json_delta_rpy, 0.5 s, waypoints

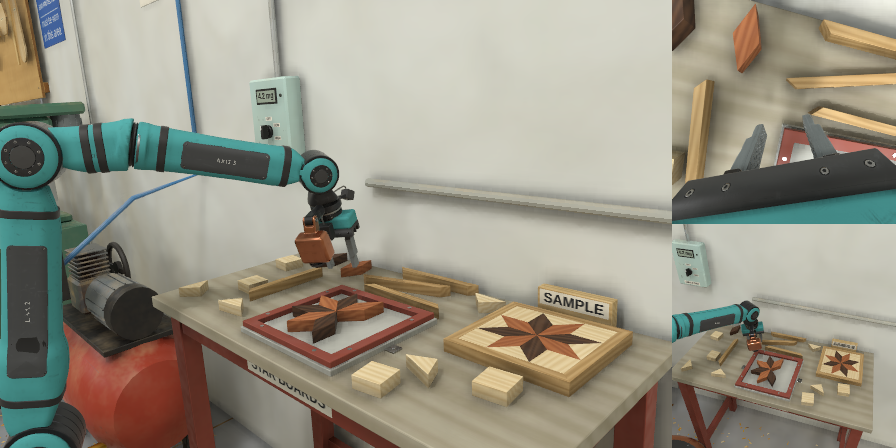R 731 23 924, 22 10 -97, 76 -65 11, 51. Camera 397 -1138 1291, 26 94 -22, 96 -28 -7

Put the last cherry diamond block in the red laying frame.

{"arm": {"position": {"x": 53.8, "y": 112.1, "z": -17.4}, "rotation": {"roll": 6.6, "pitch": -4.9, "yaw": -9.1}}}
